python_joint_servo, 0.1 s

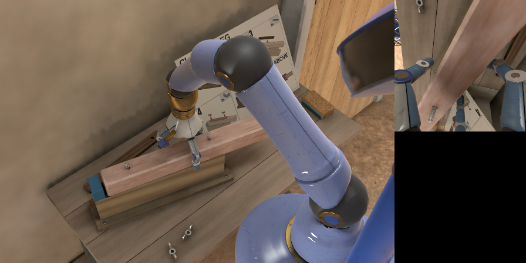R joints -21 35 -25 110 22 39 1, 494 7 138, -1 -1 -100, 95 -32 -1, 106, tips 0 -64 147, 52 30 147, -52 30 147. Torso joints 584. Base. Camera -108 540 1153, 47 -45 -76, -70 -71 -1
arm.servo_j([-0.365, 0.617, -0.434, 1.926, 0.382, 0.687, 0.022])
arm.gripper.move(0.106)
arm.move_thumb(0.000, -0.064, 0.147)
arm.move_index(0.052, 0.030, 0.147)
arm.move_middle(-0.052, 0.030, 0.147)
torso.move(0.584)
base.move(0.000, 0.000, 0.000)

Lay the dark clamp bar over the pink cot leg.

arm.gripper.move(0.104)
arm.move_thumb(0.000, -0.060, 0.147)
arm.move_index(0.051, 0.031, 0.146)
arm.move_middle(-0.051, 0.031, 0.146)
